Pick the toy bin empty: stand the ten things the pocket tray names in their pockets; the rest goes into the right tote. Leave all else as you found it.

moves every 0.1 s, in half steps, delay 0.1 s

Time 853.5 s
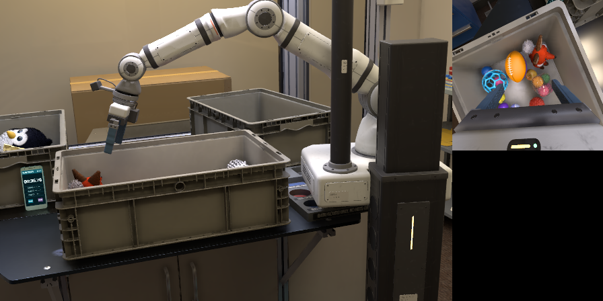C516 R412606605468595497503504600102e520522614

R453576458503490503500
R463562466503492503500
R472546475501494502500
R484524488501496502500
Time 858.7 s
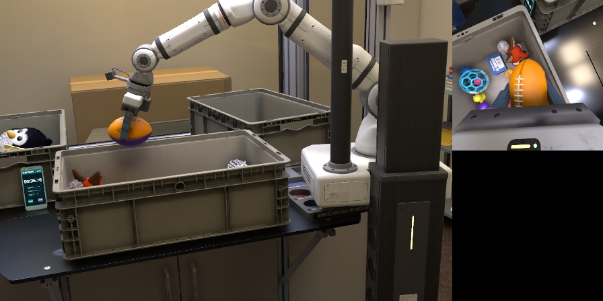C516 R421599629466594506508497600064e528511623

R563498606506518499500
R562500604506520499494
R560498605507520501500
R561498606507520501500
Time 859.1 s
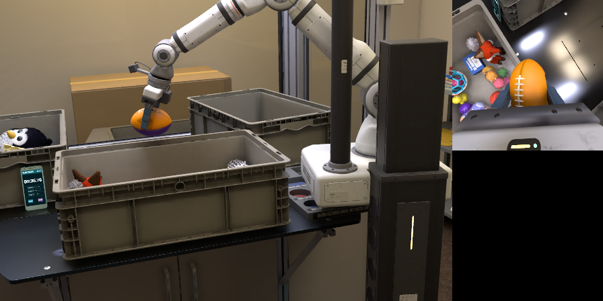C516 R433598651467593514521493597063e536503631

R563500606505518502500
R563500606505518502500
R563500606507520501504
R561498606508520503500
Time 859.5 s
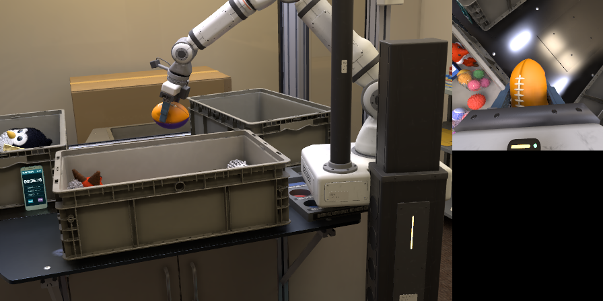C516 R446598673468592521534490594063e543499638

R560500605506520504500
R561498606506518504500
R561498606506518504500
R563498606506518504500
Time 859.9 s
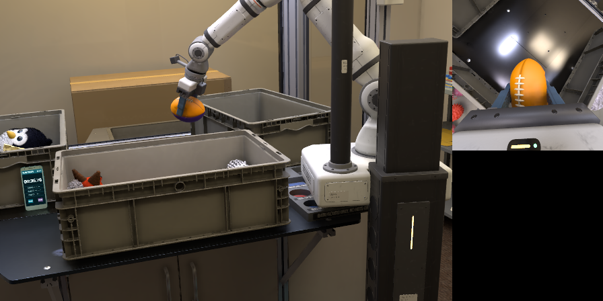C516 R458598695469590530547487587062e549496645

R563498606507520506500
R561498606507520506500
R560500605507518506500
R560500605507518506500
